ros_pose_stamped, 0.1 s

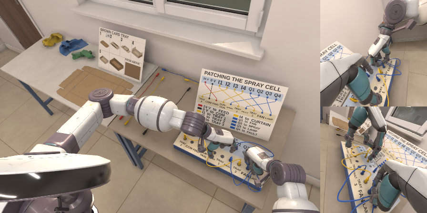R 655 -311 75, 2 11 -99, 71 70 9, 0, tips 23 44 133, 28 66 135, 9 56 78. L 619 -187 147, -9 -10 -99, -71 71 0, 49, tips 21 -10 153, 21 -105 155, 9 -55 92. Base. Camera 165 -299 1084, 46 43 -78, 54 -83 -14
right_pose: {position: {x: 0.6551, y: -0.3107, z: 0.0754}, orientation: {x: -0.385, y: -0.921, z: -0.054, w: 0.013}}
right_gripper: {position: 0.0000}
right_thumb: {thumb_x: 0.0234, thumb_y: 0.0442, thumb_z: 0.1328}
right_index: {index_x: 0.0280, index_y: 0.0656, index_z: 0.1348}
right_middle: {middle_x: 0.0089, middle_y: 0.0561, middle_z: 0.0782}
left_pose: {position: {x: 0.6189, y: -0.1865, z: 0.1468}, orientation: {x: 0.383, y: -0.921, z: 0.027, w: 0.062}}
left_gripper: {position: 0.0492}
left_thumb: {thumb_x: 0.0213, thumb_y: -0.0103, thumb_z: 0.1534}
left_index: {index_x: 0.0214, index_y: -0.1051, index_z: 0.1548}
left_middle: {middle_x: 0.0089, middle_y: -0.0548, middle_z: 0.0924}
base: {forward: 0.0000, left: 0.0000, turn_left: 0.000}

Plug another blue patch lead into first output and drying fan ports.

right_pose: {position: {x: 0.6556, y: -0.3120, z: 0.0584}, orientation: {x: -0.384, y: -0.922, z: -0.051, w: 0.013}}
right_thumb: {thumb_x: 0.0245, thumb_y: 0.0504, thumb_z: 0.1312}
right_index: {index_x: 0.0290, index_y: 0.0592, index_z: 0.1324}
right_middle: {middle_x: 0.0089, middle_y: 0.0555, middle_z: 0.0788}
left_pose: {position: {x: 0.6204, y: -0.1871, z: 0.1457}, orientation: {x: 0.383, y: -0.921, z: 0.026, w: 0.063}}
left_gripper: {position: 0.0494}
left_thumb: {thumb_x: 0.0218, thumb_y: -0.0097, thumb_z: 0.1532}
left_middle: {middle_x: 0.0089, middle_y: -0.0548, middle_z: 0.0922}
base: {forward: 0.0002, left: 0.0000, turn_left: 0.000}
